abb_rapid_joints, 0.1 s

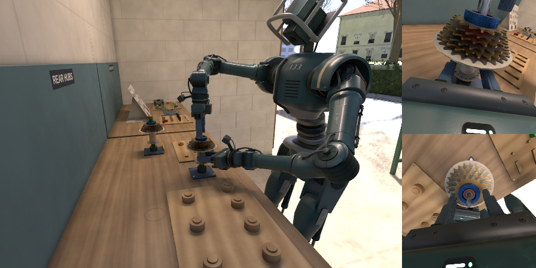R joints 101 15 -103 86 102 -80 95, 474 -20 177, 0 0 -100, -44 -90 0, 56. L joints 45 40 -88 106 -56 -21 -71, 464 -9 73, 63 -76 -16, -77 -64 0, 48. Torso joints 467. Base. Camera 682 866 453, -22 -93 -30, -97 24 -2
T_ROB_R: MoveAbsJ [101.3,15.1,-103.2,86.4,101.6,-80.4,95.0], vmax, fine, tool0;
T_ROB_R: g_MoveTo 55.5;
T_ROB_L: MoveAbsJ [45.2,40.5,-88.2,106.4,-55.6,-21.2,-71.3], vmax, fine, tool0;
T_ROB_L: g_MoveTo 47.5;
Set_torso [467.3];
Set_base [0.0,0.0,0.0];

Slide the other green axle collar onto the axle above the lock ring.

T_ROB_R: MoveAbsJ [105.0,15.3,-99.9,85.6,104.8,-85.3,94.3], vmax, fine, tool0;
T_ROB_L: MoveAbsJ [41.8,48.1,-86.8,113.6,-59.3,-21.1,-69.8], vmax, fine, tool0;
